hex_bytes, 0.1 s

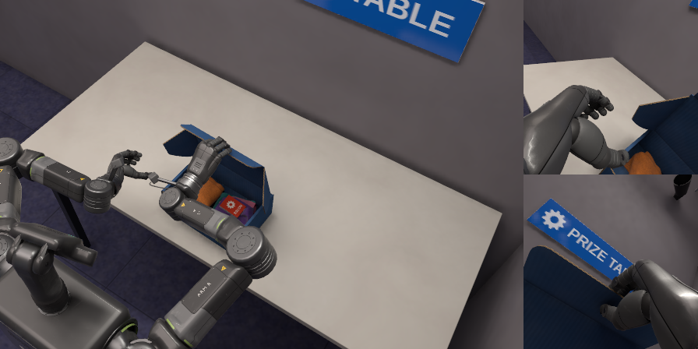R -75 1151 945, 49 41 77, 22 -91 35, 0, tips 16 37 124, 24 49 125, 4 50 123, -12 50 122, -27 54 109. L -303 1244 936, 68 57 46, 56 0 -83, 66, tips 15 -6 125, 21 -87 126, 4 -87 126, -13 -88 122, -27 -90 109. Base. Camera 2297, 3 81 59, 100 -4 0

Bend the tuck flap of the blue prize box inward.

8037DC7F87A6802805FFF8008008007FC7F17F58008008008008008008008008008008008008008008004EA800800800800800800800800800800800800800800800800800800
